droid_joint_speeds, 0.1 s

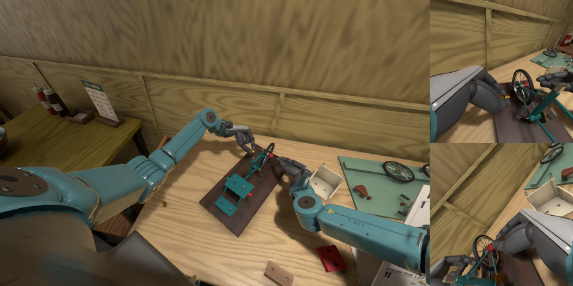R joints 79 8 -120 75 -17 -47 -143, 609 75 85, 44 87 -21, 82 -49 -31, 0, tips 15 36 124, 16 58 126, 6 44 74. L joints 40 20 -10 66 64 -63 7, 611 190 66, -11 -72 -69, -99 6 9, 3, tips 15 -34 124, 16 -59 125, 7 -45 63. Torso joints 285. Base. Head 34 46. Camera 144 45 581, 58 39 -71, 56 -83 0

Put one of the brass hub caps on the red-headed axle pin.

[0.05, -0.08, -0.21, -0.13, -0.28, -0.08, -0.22, 1.00, 0.000, 0.000, 0.000, 0.000, 0.000, 0.000, 0.000, 0.000, 0.000, 0.27, -0.20, 0.12, -0.67, 0.35, 0.02, -0.35, 1.00, 0.000, 0.000, 0.000, 0.000, 0.000, 0.000, 0.000, 0.000, 0.000, 0.000, 0.000, 0.000, 0.00, 0.00, 0.00]
